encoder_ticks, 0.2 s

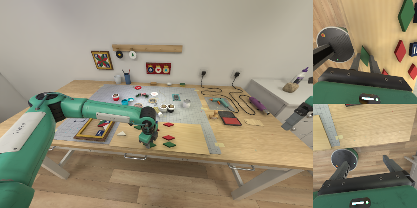R joints 101 90 -75 113 -80 113 -155, 408 -526 262, 0 0 -100, 0 -100 0, 110. L joints 89 27 -101 116 -96 80 -27, 465 50 31, 0 0 -100, 90 -44 0, 29. Torso joints 618. Base. Camera 141 1 559, 79 3 -61, 3 -100 0
3193,3069,1190,3332,1140,3337,286,110,3063,2357,899,3365,955,2958,1739,29,618,0,0,2048

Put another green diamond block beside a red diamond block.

3187,3073,1186,3337,1137,3327,285,110,3078,2365,908,3371,973,2967,1735,24,624,0,0,2048
